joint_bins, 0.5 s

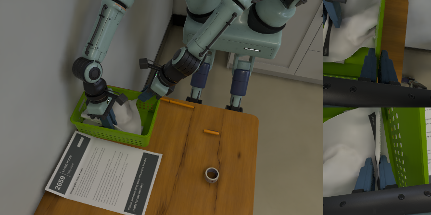R joints 16 48 -7 65 7 50 62, 493 -332 29, 14 24 -96, 99 -1 14, 14. L joints -43 60 -14 81 42 29 86, 377 -251 73, 4 -57 -82, -100 2 -7, 11. Torso joints 286. Camera 978 -51 845, -59 -14 -80, -24 97 2

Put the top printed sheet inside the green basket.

127 123 128 132 128 129 128 76 128 128 128 128 128 128 128 0 128
